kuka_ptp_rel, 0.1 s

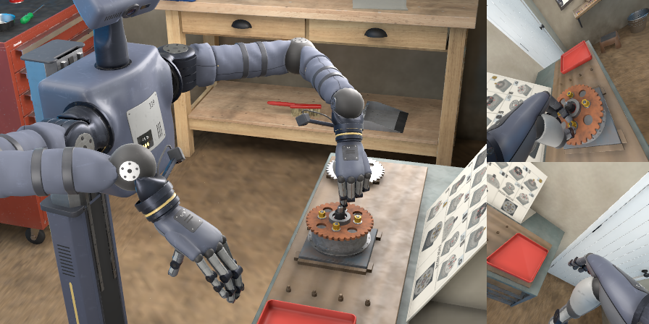R joints 5 108 4 118 -89 58 -147, 468 -397 1106, 0 0 -100, 100 0 0, 96, tips 15 -12 123, 21 106 124, 4 106 125, -13 107 122, -28 104 102. L joints 85 47 -88 100 96 -53 -16, 542 119 970, 0 0 -100, -41 91 0, 1, tips 14 -35 124, 16 -58 125, 7 -43 70, -10 -40 62, -21 -40 56. Torso joints 692. Base. Camera 939 -1207 1826, -38 79 -48, 91 42 -4

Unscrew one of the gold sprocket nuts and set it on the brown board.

R: PTP_REL {A1 -0.15, A2 0.12, A3 0.15, A4 0.07, A5 0.01, A6 -0.06, A7 0.15}
L: PTP_REL {A1 0.61, A2 0.45, A3 -0.96, A4 3.04, A5 -8.11, A6 -0.41, A7 14.13}
L: GRIP(0.0)
L: SET_middle({middle_x 0.0, middle_y -0.1, middle_z -1.7})
L: SET_ring({ring_x 0.0, ring_y 0.0, ring_z -1.4})
